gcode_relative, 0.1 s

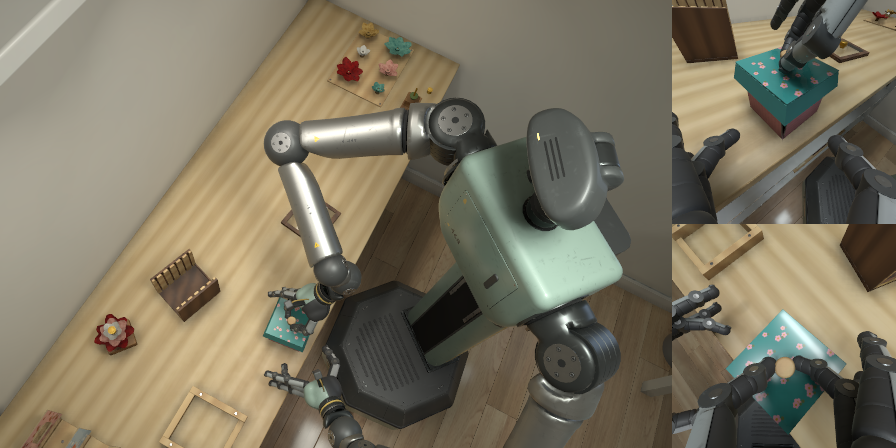R 447 -94 106, 51 3 -86, 7 -100 0, 15, tips 0 -16 144, 23 82 144, 0 16 146, -23 85 143. L 443 4 59, 3 -86 -50, -100 -4 0, 95, tips 0 57 145, 23 -103 129, 0 -55 147, -23 -99 133. Base. Camera 628 201 1494, -25 -33 -91, -92 38 12

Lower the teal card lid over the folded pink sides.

T1 G91 G1 X0.0 Y0.0 Z0.0 A0.0 B0.0 C0.0 S0.1
T1 M100 (thumb) 0.0 -1.9 0.7
T1 M100 (middle) 0.0 2.3 1.4
T2 G91 G1 X-0.3 Y1.2 Z1.7 A0.0 B0.0 C0.0 S94.6
